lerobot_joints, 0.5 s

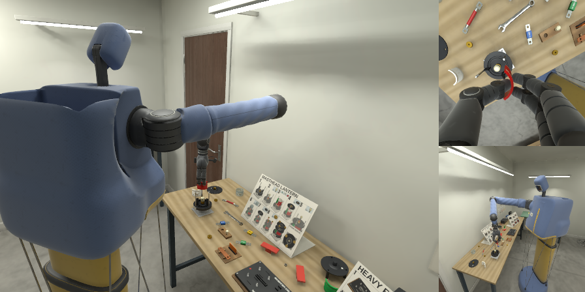R joints 98 39 -114 123 -72 -2 -24, 591 -174 1083, -6 -1 -100, -96 -27 6, 0, tips 0 -11 176, 15 9 177, -15 9 177. Torso joints 938. Base. Camera -682 -696 1780, 90 30 -32, 32 -95 3
{"j1.pos": 97.5, "j2.pos": 38.7, "j3.pos": -114.0, "j4.pos": 122.7, "j5.pos": -71.8, "j6.pos": -2.3, "j7.pos": -24.0, "grip.pos": 0, "thumb_x.pos": 0.0, "thumb_y.pos": -11.4, "thumb_z.pos": 175.8, "index_x.pos": 15.2, "index_y.pos": 8.5, "index_z.pos": 177.4, "middle_x.pos": -15.2, "middle_y.pos": 8.9, "middle_z.pos": 177.3, "t1.pos": 937.5, "forward.pos": 0.0, "left.pos": 0.0, "turn_left.pos": 0.0}

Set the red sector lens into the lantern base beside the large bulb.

{"j1.pos": 96.1, "j2.pos": 38.1, "j3.pos": -114.5, "j4.pos": 121.0, "j5.pos": -71.3, "j6.pos": -3.2, "j7.pos": -25.0, "grip.pos": 0, "thumb_x.pos": 0.0, "thumb_y.pos": -3.5, "thumb_z.pos": 172.0, "index_x.pos": 15.2, "index_y.pos": 2.3, "index_z.pos": 174.4, "middle_x.pos": -15.2, "middle_y.pos": 1.8, "middle_z.pos": 174.5, "t1.pos": 937.4, "forward.pos": 0.0, "left.pos": 0.0, "turn_left.pos": 0.0}
